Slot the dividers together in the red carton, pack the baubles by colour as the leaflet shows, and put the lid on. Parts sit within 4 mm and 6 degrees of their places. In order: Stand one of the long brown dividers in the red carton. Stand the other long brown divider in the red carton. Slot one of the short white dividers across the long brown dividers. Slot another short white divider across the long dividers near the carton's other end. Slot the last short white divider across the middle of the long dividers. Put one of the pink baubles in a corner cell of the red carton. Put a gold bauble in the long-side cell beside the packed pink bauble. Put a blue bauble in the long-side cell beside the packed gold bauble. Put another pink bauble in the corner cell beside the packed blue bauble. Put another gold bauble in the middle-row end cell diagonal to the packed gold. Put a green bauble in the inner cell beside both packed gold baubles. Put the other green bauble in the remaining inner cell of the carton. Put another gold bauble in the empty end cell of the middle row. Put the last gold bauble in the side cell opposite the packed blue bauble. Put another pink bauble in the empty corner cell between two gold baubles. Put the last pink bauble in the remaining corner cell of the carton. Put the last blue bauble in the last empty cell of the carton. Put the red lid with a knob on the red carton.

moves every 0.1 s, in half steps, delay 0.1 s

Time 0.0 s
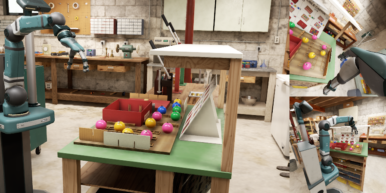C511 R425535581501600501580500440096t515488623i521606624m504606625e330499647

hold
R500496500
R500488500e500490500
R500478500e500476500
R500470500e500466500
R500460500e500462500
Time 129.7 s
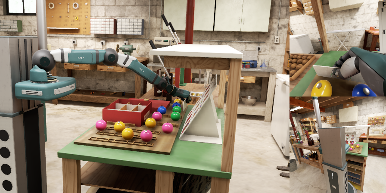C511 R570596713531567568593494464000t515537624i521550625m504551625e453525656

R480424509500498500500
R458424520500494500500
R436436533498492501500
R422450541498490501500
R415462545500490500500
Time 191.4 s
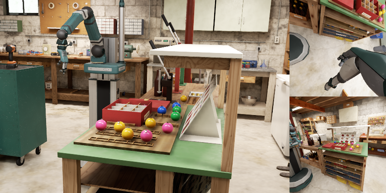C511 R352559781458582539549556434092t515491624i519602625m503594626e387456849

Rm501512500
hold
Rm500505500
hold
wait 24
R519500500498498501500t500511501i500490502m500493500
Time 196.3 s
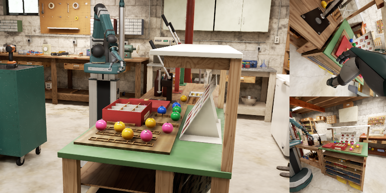C511 R452561793467591476587519455066t515506625i521587626m504587625e410448873

R595506562494480485500
R590506570494480485500
R588506574496480486500
R584506576497480488500
R583506574497480488500
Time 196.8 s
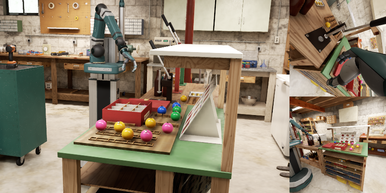C511 R476563810484593466596507471066t515506625i521587626m504587625e413448876

R585508573498480485500
R588510571500482484500
R592512564500482484500
R595512558500484484500
R598512551501488483500
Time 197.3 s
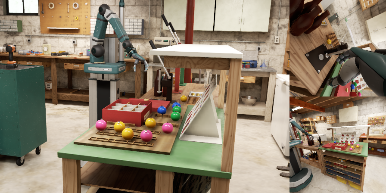C511 R499565827502593463599493488066t515506625i521587626m504587625e422450875

R600514543503490482500
R603516532503492482500
R603516520502496480500
R595516511503498482500
R583516502502500485500
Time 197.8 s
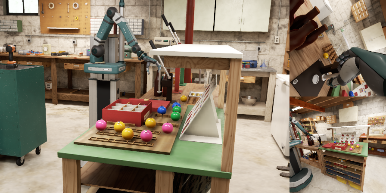C511 R527569835519592466597478495066t515506625i521587626m504587625e440457871

R564512499502500487500
R547508500501500490500
R523504500501500495500
R507500500
hold
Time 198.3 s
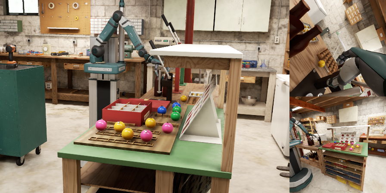C511 R540571835526591467595470494066t515506625i521587626m504587625e447461869

R500500500
hold
hold
R500500500
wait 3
R515504494499500498500i500499500m500499500
R532510488498498497500t500504500i500497500m500498500
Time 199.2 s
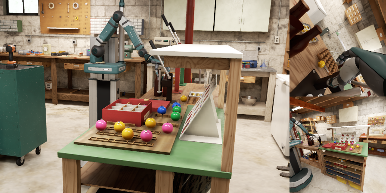C511 R540571835527591467595470494066t515506625i521587626m504587625e448462869

R546516484496498498500t500500499i501500500m500499500
R555520484496498498500t500504500i500497500m500498500
R559522481495498496500t500501500i500499500
R559524481495498496500t500501500i500499500m500499500
R557528482495498496500t500499500
